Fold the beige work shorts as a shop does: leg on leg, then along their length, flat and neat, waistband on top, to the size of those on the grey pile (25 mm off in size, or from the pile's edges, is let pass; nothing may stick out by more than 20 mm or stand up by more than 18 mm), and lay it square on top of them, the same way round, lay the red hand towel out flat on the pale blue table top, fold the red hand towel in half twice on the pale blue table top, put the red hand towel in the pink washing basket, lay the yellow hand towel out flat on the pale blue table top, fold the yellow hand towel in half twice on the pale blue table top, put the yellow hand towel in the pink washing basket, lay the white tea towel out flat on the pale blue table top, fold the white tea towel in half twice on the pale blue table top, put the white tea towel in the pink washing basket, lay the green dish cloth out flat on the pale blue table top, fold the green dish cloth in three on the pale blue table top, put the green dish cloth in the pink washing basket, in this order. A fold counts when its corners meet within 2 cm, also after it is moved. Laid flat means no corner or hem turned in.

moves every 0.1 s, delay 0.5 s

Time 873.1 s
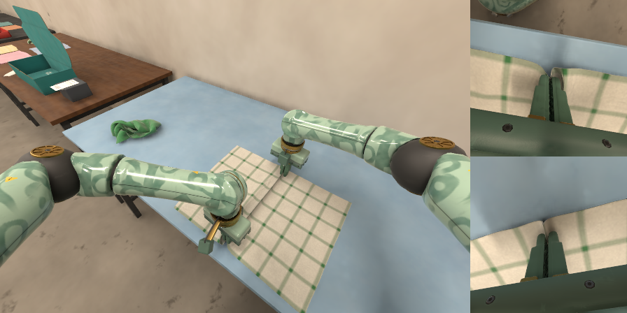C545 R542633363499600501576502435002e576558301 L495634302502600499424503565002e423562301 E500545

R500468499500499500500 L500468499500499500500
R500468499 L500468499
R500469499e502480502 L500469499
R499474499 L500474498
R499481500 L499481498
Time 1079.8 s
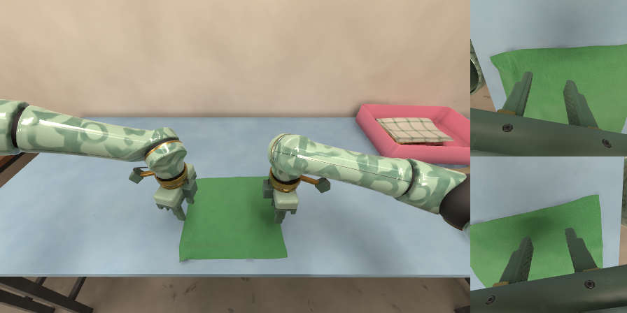C542 R526619323499600501500501400043e592565293 L465619322502600501521499598042e404532296 E500542

L501500499500499500500
hold
hold
hold
hold
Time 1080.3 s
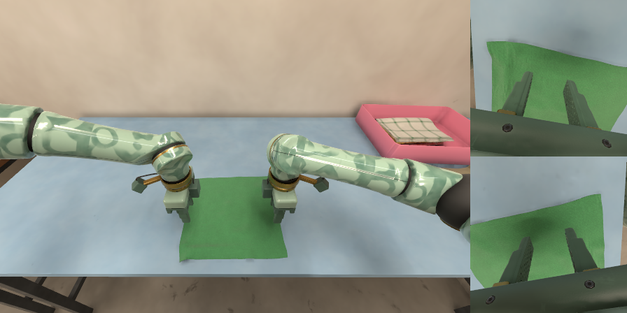C542 R526620324499600500500500400043e592566294 L466622323499600501499499600042e406534297 E500542

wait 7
R500504499 L499504499
R501510499500499500500 L499509498500499500500
R501516498 L498516496
R501520498500498500500 L498520496500499500500
R501522497500498499500 L498522496500498500500
R501521498500498499500 L498521496
R500517499 L499517496500499500500
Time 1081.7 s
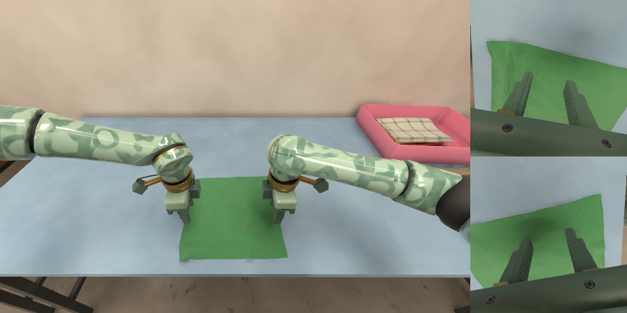C542 R526621324499600500500500400043e592566294 L466623322500600500499500600042e406534297 E500542

R501512499500499500500 L499512497500499500500
R500506499 L499506498
Re500505497 L500502499
R500499499
hold
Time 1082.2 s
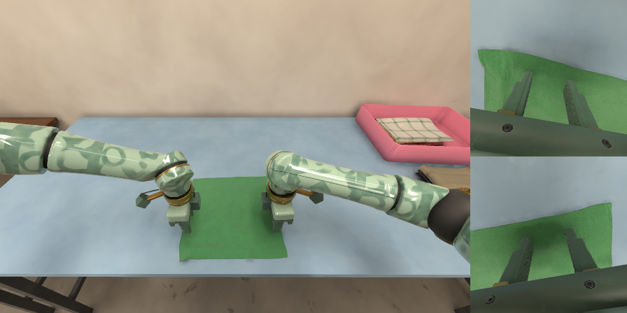C542 R526633323500600500504500400043e591573291 L465634320500600500496500600042e406542298 E500542

hold
hold
R500503500501499500500 L500502498
R499506501 L500505497500499499500
L500505497
